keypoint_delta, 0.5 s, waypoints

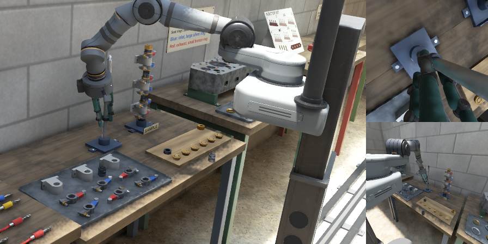R -210 693 1682, 12 93 36, 30 -38 88, 35. Base. Camera 812, 4 37 93, 99 -12 0

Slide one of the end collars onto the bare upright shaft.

R501574500499498503497502496 B500500500
